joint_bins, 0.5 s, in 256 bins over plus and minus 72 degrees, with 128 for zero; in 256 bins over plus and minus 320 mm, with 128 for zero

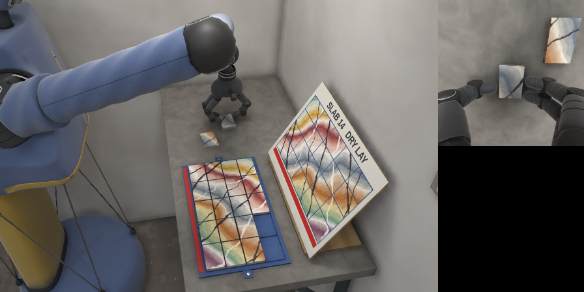R joints 114 12 -114 108 -65 17 -3, 673 75 864, 0 1 -100, -99 -14 0, 48, tips 0 -36 159, 15 35 160, -15 35 160. Torso joints 556. Base. Camera 539 -1137 1810, 6 74 -66, 100 -10 -1

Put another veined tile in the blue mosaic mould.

127 128 127 128 128 126 128 81 128 128 128 128 128 128 128 128 128 128 128 128 128
